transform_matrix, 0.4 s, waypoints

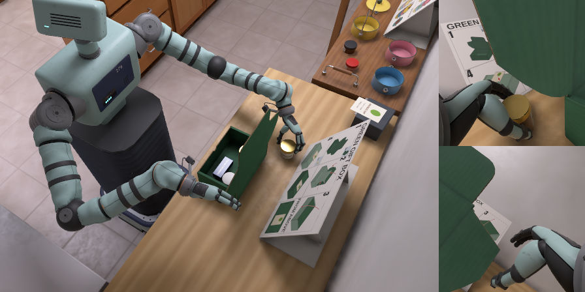R 651 -161 194, 62 20 -76, 78 -8 62, 70, tips 12 -2 104, 18 81 105, 3 80 105. L 691 200 46, 5 -52 -86, -98 14 -14, 63, tips 13 -1 105, 18 -77 105, 3 -76 105. Base. Camera 877 -507 1130, -31 45 -84, 85 52 -4
right matrix: -0.067 0.783 0.618 0.651 0.976 -0.076 0.203 -0.161 0.206 0.617 -0.759 0.194; gripper: 0.070; thumb: 0.012 -0.002 0.104; index: 0.018 0.081 0.105; middle: 0.003 0.080 0.105
left matrix: -0.196 -0.979 0.047 0.691 -0.845 0.144 -0.515 0.200 0.498 -0.141 -0.856 0.046; gripper: 0.063; thumb: 0.013 -0.001 0.105; index: 0.018 -0.077 0.105; middle: 0.003 -0.076 0.105
base: 0.000 0.000 0.000

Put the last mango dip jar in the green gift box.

right matrix: -0.067 0.783 0.618 0.651 0.976 -0.077 0.204 -0.161 0.207 0.617 -0.759 0.194; gripper: 0.069; index: 0.018 0.080 0.105
left matrix: -0.196 -0.979 0.049 0.691 -0.845 0.144 -0.514 0.200 0.497 -0.142 -0.856 0.044; gripper: 0.053; thumb: 0.013 -0.006 0.105; index: 0.018 -0.071 0.105; middle: 0.003 -0.074 0.105
